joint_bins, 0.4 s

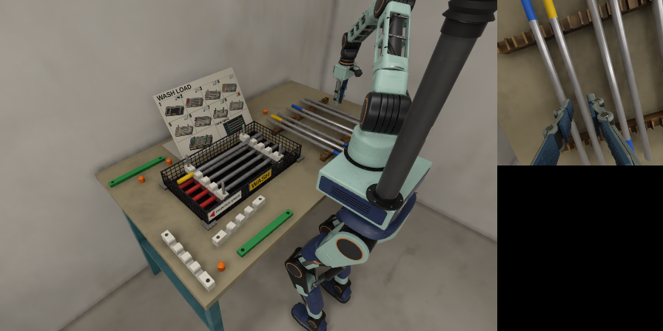R joints 60 49 13 80 -13 52 -41, 394 -460 112, 0 0 -100, 3 100 0, 28. Torso joints 398. Base. Camera -180 715 752, 55 -52 -65, -70 -71 -1

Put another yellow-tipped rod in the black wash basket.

130 132 130 123 127 131 119 51 128 128 128 128
